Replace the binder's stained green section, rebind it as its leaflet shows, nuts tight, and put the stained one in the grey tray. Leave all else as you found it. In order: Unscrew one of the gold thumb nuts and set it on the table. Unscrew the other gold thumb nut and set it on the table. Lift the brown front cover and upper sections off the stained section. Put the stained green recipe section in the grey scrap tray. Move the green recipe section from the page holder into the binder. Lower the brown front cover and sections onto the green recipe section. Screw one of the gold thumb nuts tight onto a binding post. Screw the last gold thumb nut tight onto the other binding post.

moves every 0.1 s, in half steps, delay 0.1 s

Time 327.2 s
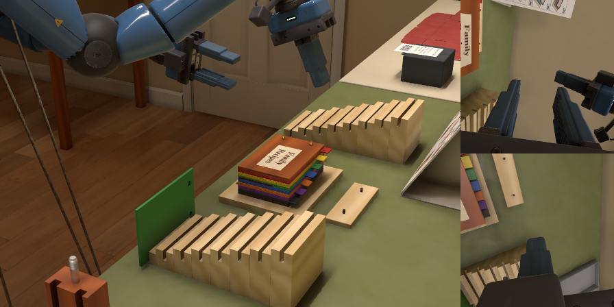C526 R535598518535591480579459454000e445578508 L499605550585518451515402491040e375592610

R500502500 L500502500
R500510500e500512500 L500510500e500510500
R498522500e500526500 L500522500e500526500
R498536500e500538500 L500534500e500538500
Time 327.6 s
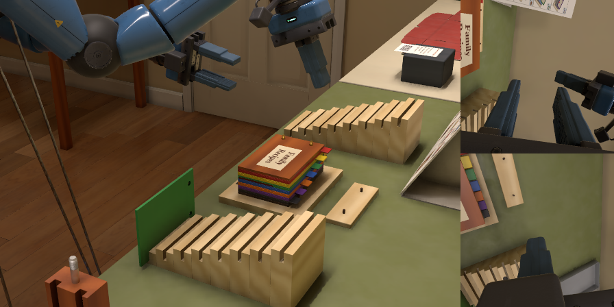C526 R535599518535591480579459454000e445579508 L499606550585518451515402491040e375593610

R500546500e498542500 L500544500e500540500
R502550500e496544499 L500552500e500540500
R500548500e498542499 L500548500e500540500
R500540500e500540500 L500538500e500540500
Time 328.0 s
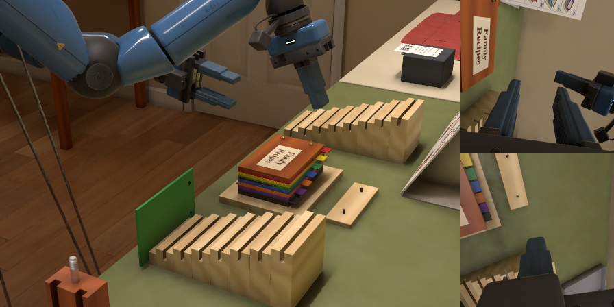C526 R535609518535591480579460454000e445588508 L499616550585518451515402491040e375601610

R500536500e500540500 L498536500e500540500
R500536500e500540500 L498538500e500540500
R500538500e500540500 L500540500e500540500
R500538500e500540500 L500538500e500540500
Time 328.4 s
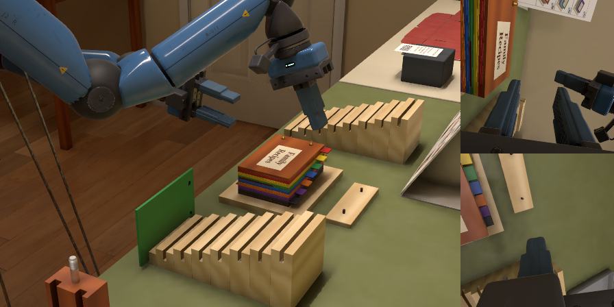C526 R535618518535591480579460454000e445597508 L499625550585518451515402491040e375610610

R500540500e500542500 L500540500e500540500
R500540500e500542500 L500542500e500542500
R500542500e500542500 L500540500e500542500
R500540500e500542500 L500540500e500542500
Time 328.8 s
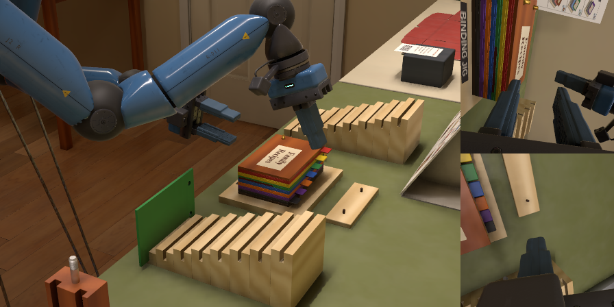C526 R535628518535591480579459454000e445606508 L499634550585518451515402491040e375620610

R500536500e500540500 L500536500e500540500
R500528500e502538501 L500528500e500540500
R500516500e502524501 L500516500e500528500
hold
